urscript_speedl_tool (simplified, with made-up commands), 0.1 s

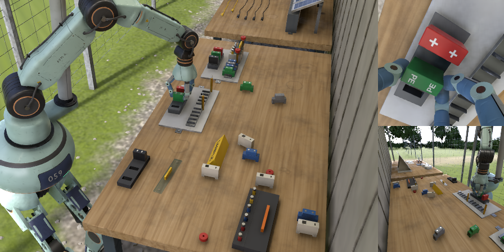R -18 883 1366, -2 100 0, 96 2 -28, 25, tips 0 -50 146, 5 4 145, -4 4 145. Base. Camera 935, 0 60 80, 100 0 0

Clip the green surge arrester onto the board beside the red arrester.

speedl(in_tool([0.000, 0.000, 0.000, 0.00, 0.00, 0.00]), a=5)
rq_move(210)
set_thumb([0.000, -0.297, 0.042])
set_index([0.215, 0.126, 0.185])
set_middle([-0.220, 0.127, 0.186])
set_base([0.000, 0.000, 0.00])
